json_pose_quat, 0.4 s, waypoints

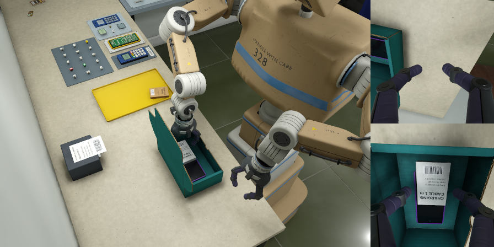R 421 -84 59, 0 0 -100, -98 22 0, 67, tips 0 -42 146, 0 42 147. L 417 191 132, 17 -14 -98, 1 99 -14, 32, tips 0 25 146, 0 -24 146. Base. Camera 871 445 1053, -41 -48 -78, -77 64 2
{"right": {"position": [0.421, -0.084, 0.059], "rotation": [0.002, -0.624, 0.782, -0.001], "gripper": 0.067, "thumb": [0.000, -0.042, 0.146], "index": [0.000, 0.042, 0.147]}, "left": {"position": [0.417, 0.191, 0.132], "rotation": [0.087, -0.004, 0.994, -0.070], "gripper": 0.032, "thumb": [0.000, 0.025, 0.146], "index": [0.000, -0.024, 0.146]}, "base": [0.000, 0.000, 0.000]}

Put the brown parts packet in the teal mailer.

{"right": {"position": [0.388, -0.162, 0.111], "rotation": [0.007, -0.672, 0.740, 0.009], "thumb": [0.000, -0.043, 0.146], "index": [0.000, 0.041, 0.147]}, "left": {"position": [0.417, 0.191, 0.133], "rotation": [0.090, -0.002, 0.994, -0.067], "gripper": 0.033, "index": [0.000, -0.025, 0.146]}}
